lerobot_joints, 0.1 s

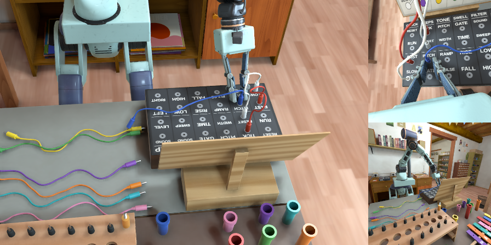R joints -16 39 55 118 -86 54 115, 385 393 89, 52 10 -85, 18 -98 0, 20. Torso joints 263. Base. Camera 1192 105 933, -64 11 -76, 11 99 5
{"j1.pos": -15.8, "j2.pos": 38.6, "j3.pos": 55.3, "j4.pos": 118.2, "j5.pos": -86.0, "j6.pos": 53.6, "j7.pos": 115.0, "grip.pos": 15, "t1.pos": 263.4, "forward.pos": 0.0, "left.pos": 0.0, "turn_left.pos": 0.0}

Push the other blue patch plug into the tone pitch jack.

{"j1.pos": -14.6, "j2.pos": 37.2, "j3.pos": 57.4, "j4.pos": 118.9, "j5.pos": -84.0, "j6.pos": 54.2, "j7.pos": 113.5, "grip.pos": 15, "t1.pos": 263.7, "forward.pos": -0.2, "left.pos": -0.2, "turn_left.pos": 0.0}
